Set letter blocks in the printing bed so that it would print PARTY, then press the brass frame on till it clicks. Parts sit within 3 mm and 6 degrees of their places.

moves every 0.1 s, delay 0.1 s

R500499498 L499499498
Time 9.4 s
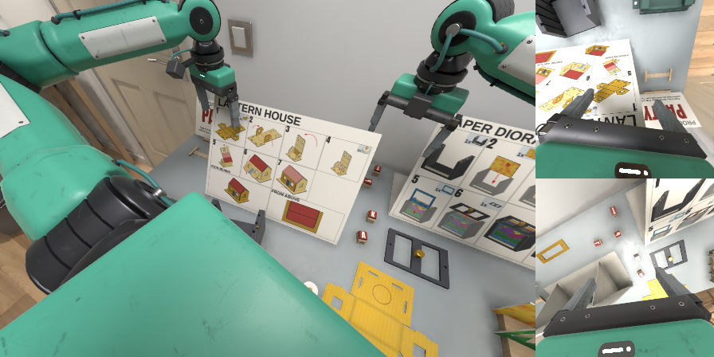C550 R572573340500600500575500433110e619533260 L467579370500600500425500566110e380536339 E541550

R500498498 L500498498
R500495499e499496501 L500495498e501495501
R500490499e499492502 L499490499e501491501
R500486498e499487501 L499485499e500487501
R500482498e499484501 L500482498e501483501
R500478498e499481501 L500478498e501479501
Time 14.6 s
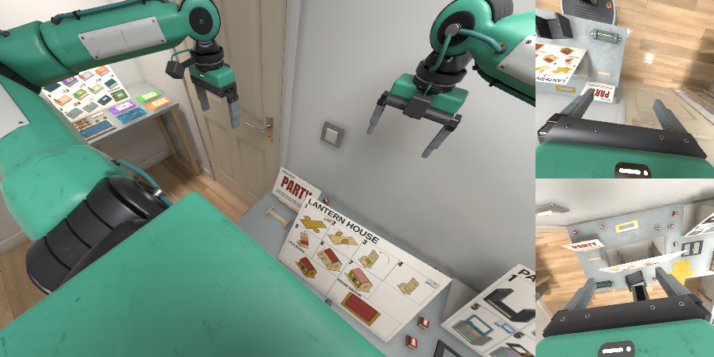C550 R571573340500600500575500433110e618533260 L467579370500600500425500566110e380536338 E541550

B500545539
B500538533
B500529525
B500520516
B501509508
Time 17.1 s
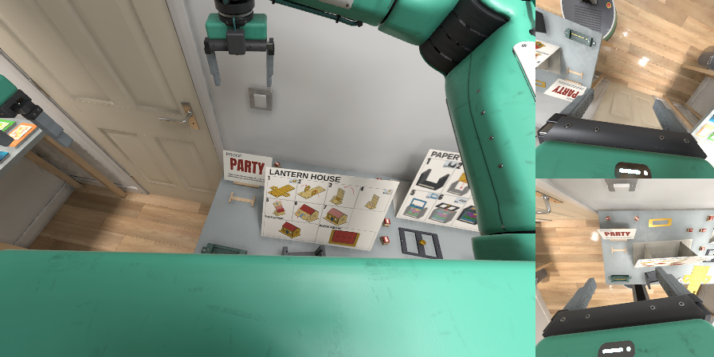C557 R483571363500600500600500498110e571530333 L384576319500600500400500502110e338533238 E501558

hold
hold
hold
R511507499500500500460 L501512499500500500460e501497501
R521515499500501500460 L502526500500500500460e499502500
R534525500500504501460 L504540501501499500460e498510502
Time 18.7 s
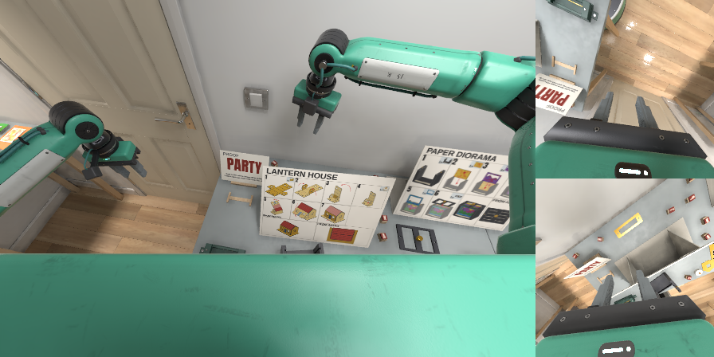C558 R531611365496600503583505444042e614551322 L400632338502600505400502497042e346589257 E500558

R548537501501522502500 L540512546503499500500
R548537500501522501500 L541508546503499500500
R548537500501521501500e525513476 L541507546502499499500
R547537501502521501500 L540508546502498499500
R547536502502522500500 L540511545503498500500
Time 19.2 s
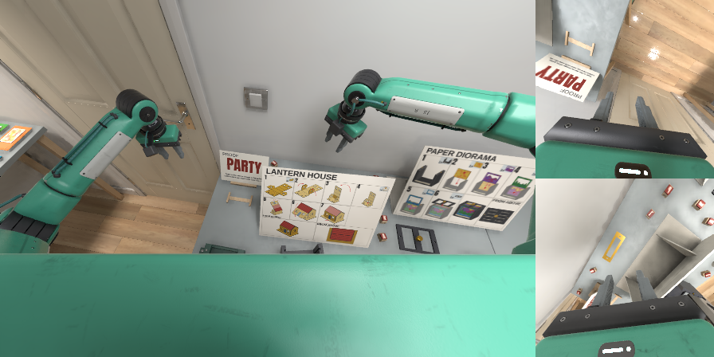C558 R556632366495600507554508416042e631560308 L421640363502600508400503495042e366607282 E500558

R548537501502522500500 L541514544503499500500
R547536502502521501500 L541515543
R547537502502522501500 L540518542
R547537501502522500500 L539521541
R547537501502521500500e507508488 L538523538502499499500
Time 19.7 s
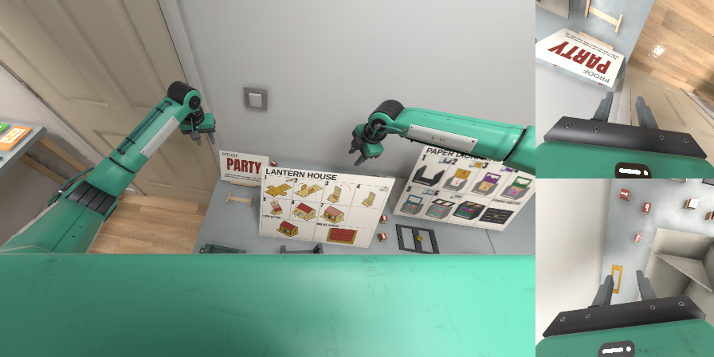C558 R582652368498599511516511402042e640567295 L443649386502599510400503494042e389612302 E500558

R547536502502520500500e505509490 L536522534
R547536502502518499500 L527519526
R546536501502515499500 L519513518501500500500
R544534501501512499500 L509507509
R540532501501508500500
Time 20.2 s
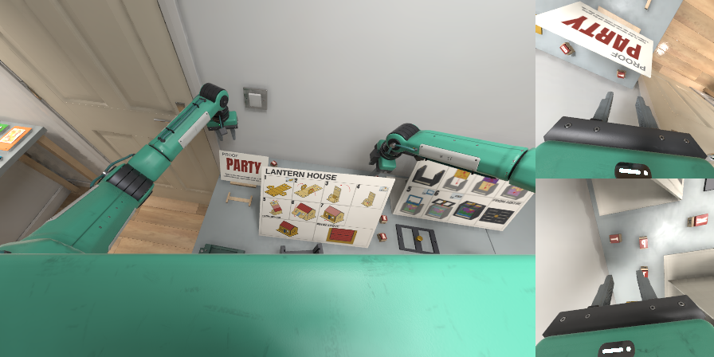C558 R607673369502599514483514402042e643573288 L459659400502599511400503494042e409611313 E500558

R532525501501504500500
R523517500
R511508499
R503502499
hold
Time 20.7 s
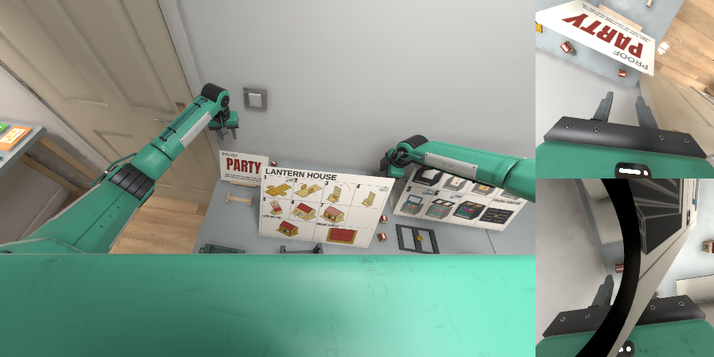C558 R620683370503599514478514404042e643578287 L459659401502599512400503494042e410611313 E500558

hold
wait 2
R498498499 L498498499
R497497499 L497498498
R497497498
hold
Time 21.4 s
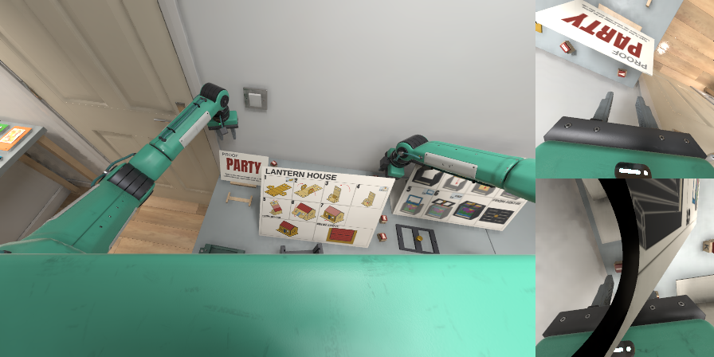C558 R620683370503599514478514403042e643578287 L458659401502599512400503494042e409611313 E500558

hold
hold
L502510497500500500496
L503522496
L504533495
L506537498
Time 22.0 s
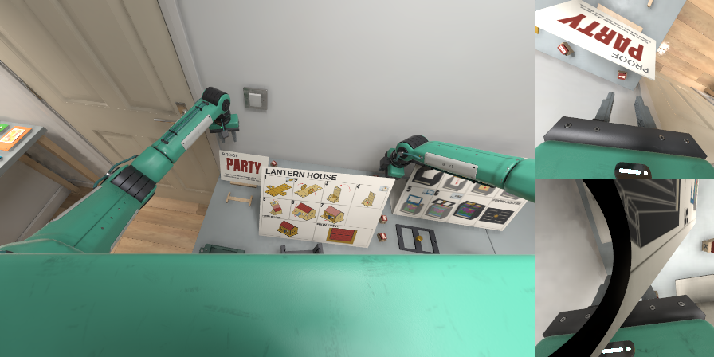C558 R620683370503599514478514404042e643578287 L459664400502599511400503494038e410612312 E500558

L506540501
L504539504
L503539505
L501536505
L500528503
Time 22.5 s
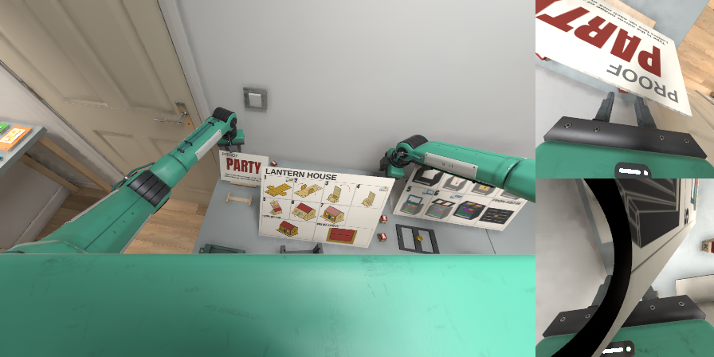C558 R620683370503599514478514404042e643578287 L462685402503599511400503494038e420616312 E500558

L499520500
L499510499
hold
hold
L499498499500499500474
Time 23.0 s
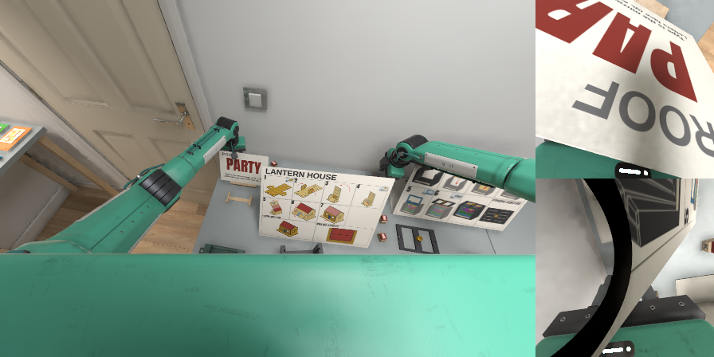C558 R620683370503599514478514403042e643578287 L462695403502599511400503494038e425616313 E500558

hold
hold
hold
hold
hold
R496488494 L499487498e494495503
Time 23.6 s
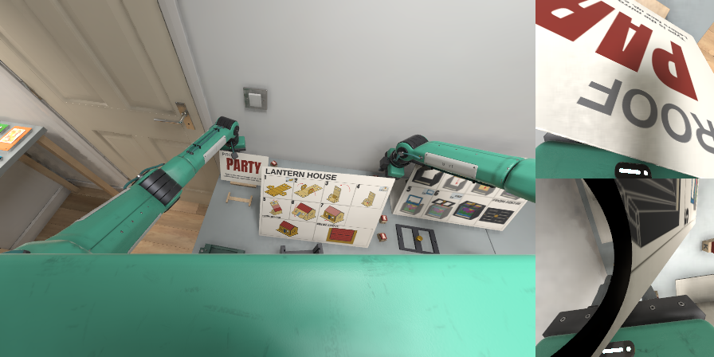C558 R620683370503599514478514404042e643578287 L462695403502599511400503493021e426616313 E500558

R494477487 L499473498500501500500
R492464480 L498458496500504499500
R490456473 L500450493500509499500
R493453466496501500500 L500444489500516500500
R498455461492501501500 L500442485500521500500
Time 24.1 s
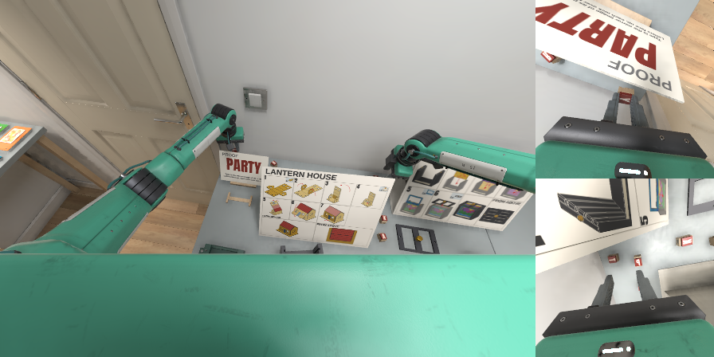C558 R617667360503599514478514404042e649571279 L462676401504599512400503503021e417614312 E500558

R503460459490500502500 L500442482500526500500
R507466458490500502500 L500444478499530500500
R507473465 L500447471499531500500e474484502
R504480475497500501500 L499452464500531500500e472486498
R501489486 L496466454500531500500e470492490
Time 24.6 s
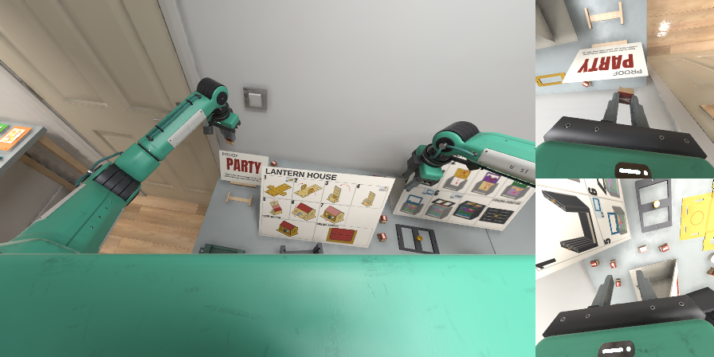C558 R619649341501600501477501403042e656561263 L463647389508599509414502551021e402608312 E500558

R500496495 L494480447500531500500
L493498443499531500500
L493511441499531500500
L492519442500531500500
L492523443500531500500
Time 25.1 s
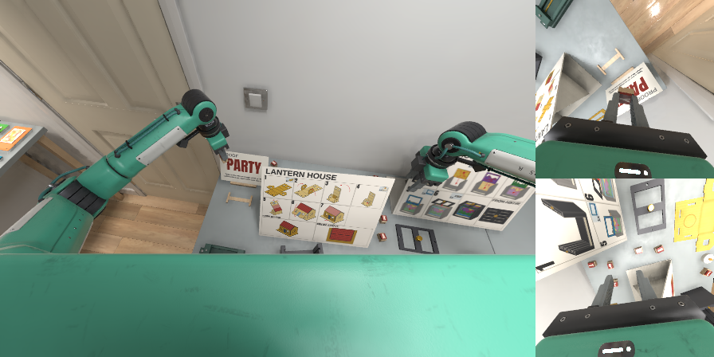C558 R620648339500600500477500403042e657560260 L460644361511599505454501589021e384608302 E500558

L491525444500531500500
L491525444500530500500
L490524444500527500500
L490523444500523500500
L489522445500516500500
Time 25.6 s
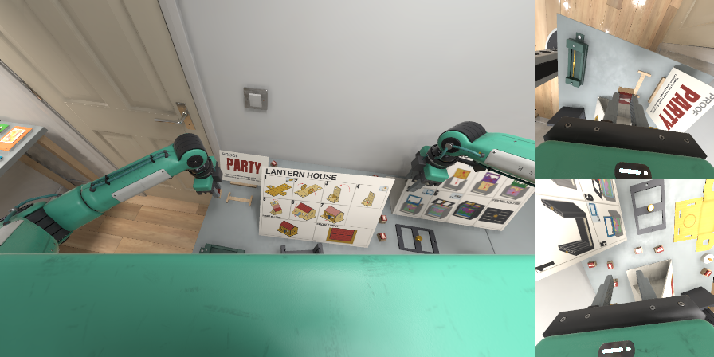C558 R620648339500600500477500403042e657560261 L455657332511599500506500600021e370609286 E500558

L489522445500509500500
L489523445
L489525446499501500500
L490530453
L491534462
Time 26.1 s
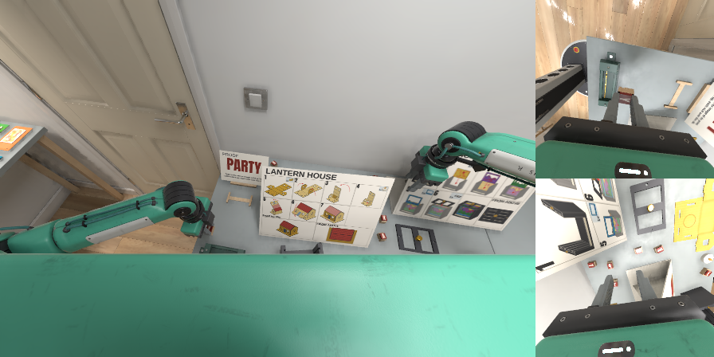C558 R620648339500600500477500403042e658560261 L450670303511599498518500598021e359608269 E500558

L494532478
L497526491
L499515498
L500505499
hold
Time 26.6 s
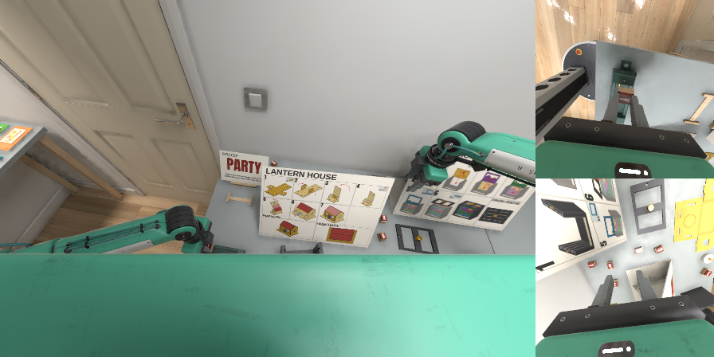C558 R620648340500600500477500403042e657560261 L448683295511599497518500598021e358610261 E500558

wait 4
R500499499
hold
hold
hold
L500500498
L501502497499501500500
L502504496498501501500
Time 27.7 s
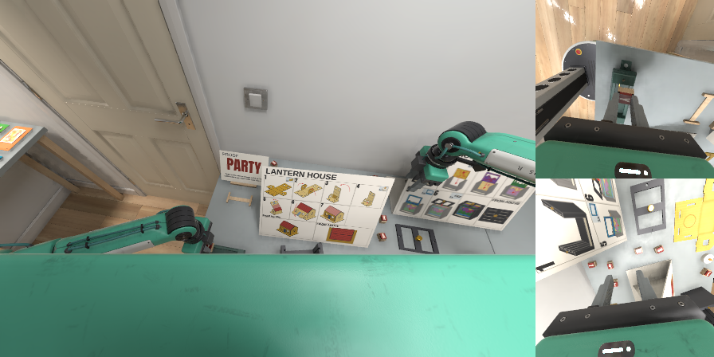C558 R620648340500600500477500403042e658560261 L449683295511599497519501598021e358610261 E500558

L502504496498500501500
L502503496498500501500
L503503496498501500500
L502504496498501500500
L500505497
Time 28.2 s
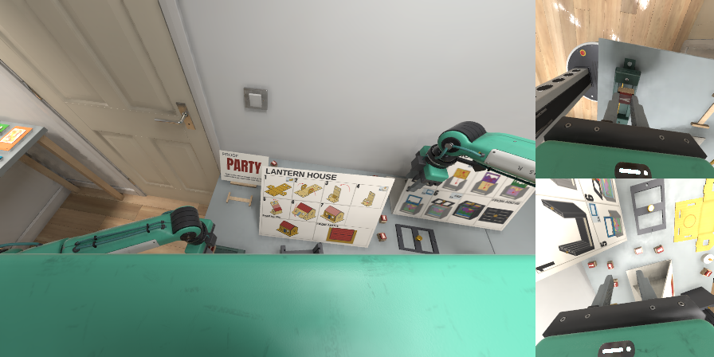C558 R620648339500600500477500403042e657560261 L450685294510599493520505598021e360612262 E500558

L498505499
L498504500
L498504499
L499504499
L499505499
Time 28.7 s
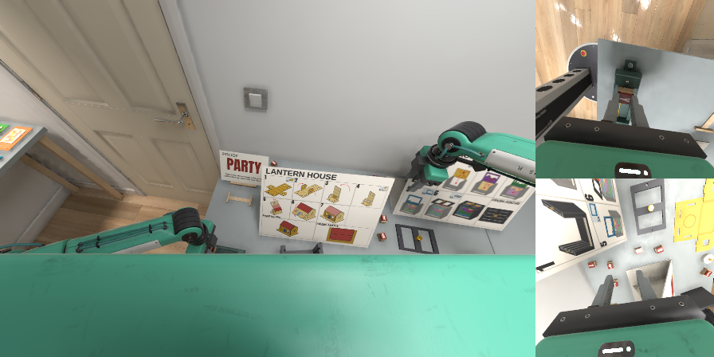C558 R620648339500600500477500403042e658560261 L450688293510599492520505598021e360613262 E500558

L499505499
L499505499
L499505500
L499505500
L499505499
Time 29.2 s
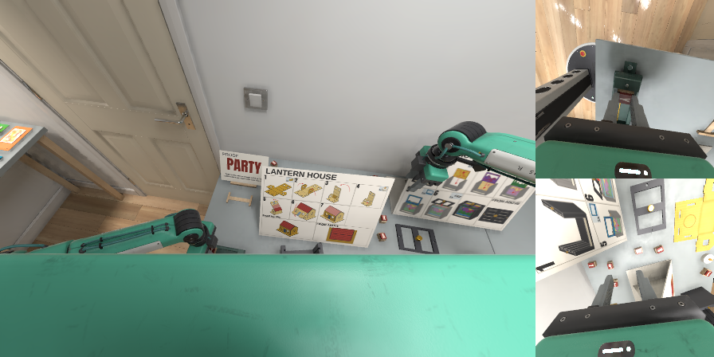C558 R620648340500600500477500403042e657560261 L449691294509599492520506598021e361614261 E500558

L500505499
L500505499
L499499499
hold
hold
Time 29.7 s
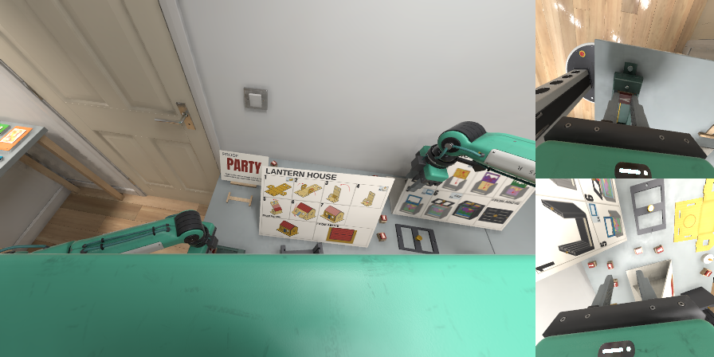C558 R620648340500600500477500403042e657560261 L449692294510599493520505598021e361614261 E500558

hold
hold
hold
R497500509
R494503520501500500500
R491510532503500499500
